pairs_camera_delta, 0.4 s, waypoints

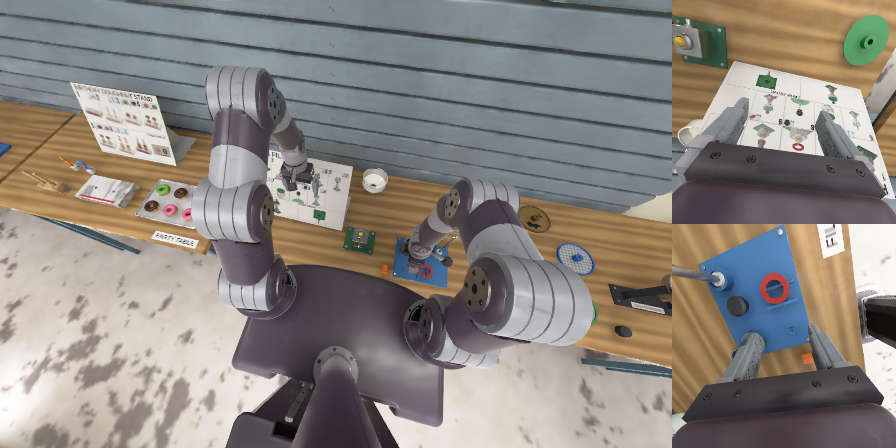R 296 140 838, 20 44 87, -35 86 -36, 66. L -123 -127 809, 0 45 89, -97 -20 10, 94. Base. Camera 1683, 0 -45 -90

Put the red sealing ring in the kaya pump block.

R: position x=+53 y=+28 z=+25 rotation rx=+0.3 ry=+0.9 rz=-8.1 | L: position x=+0 y=+0 z=+0 | base forward=+0 left=+0 turn_left=+0.0
